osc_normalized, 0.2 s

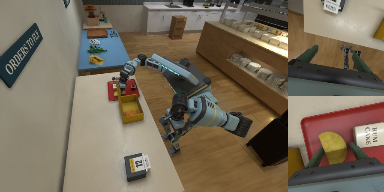R 607 -266 25, 30 0 -95, 1 -100 0, 85. L 414 394 264, 0 0 -100, 0 -100 0, 110. Base. Camera 712 734 893, -25 -69 -68, -95 30 5

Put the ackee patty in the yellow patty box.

[0.000, 0.000, 0.000, 0.000, 0.000, 0.000, -0.48, 0.000, 0.000, 0.000, 0.000, 0.000, 0.000, -1.00, 0.000, 0.000, 0.000]
